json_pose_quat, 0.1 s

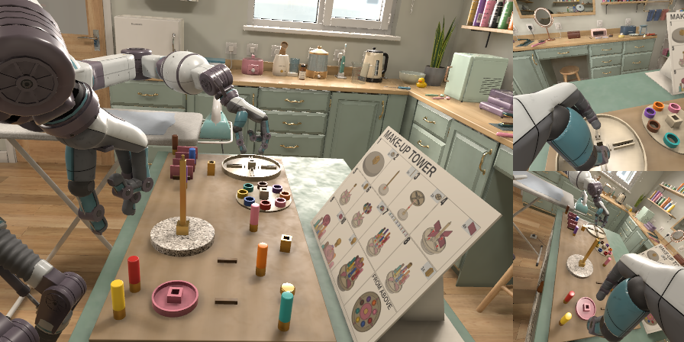R 621 -307 1062, 0 1 -100, 22 98 1, 20, tips 21 30 153, 22 86 155, 9 54 93. L 651 409 921, 16 -44 -88, -94 -35 0, 20, tips 21 -30 153, 23 -86 155, 8 -54 93. Camera 907 -739 1343, -19 90 -39, 97 23 7
{"right": {"position": [0.621, -0.307, 1.062], "rotation": [0.000, 0.111, 0.994, 0.003], "gripper": 0.020, "thumb": [0.021, 0.030, 0.153], "index": [0.022, 0.086, 0.155], "middle": [0.009, 0.054, 0.093]}, "left": {"position": [0.651, 0.409, 0.921], "rotation": [0.138, 0.797, -0.553, 0.199], "gripper": 0.020, "thumb": [0.021, -0.030, 0.153], "index": [0.023, -0.086, 0.155], "middle": [0.008, -0.054, 0.093]}}

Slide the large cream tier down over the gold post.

{"right": {"rotation": [-0.001, 0.112, 0.994, 0.001], "gripper": 0.019}, "left": {"position": [0.651, 0.409, 0.911], "rotation": [0.137, 0.799, -0.550, 0.199], "thumb": [0.022, -0.030, 0.153], "index": [0.023, -0.086, 0.154]}}
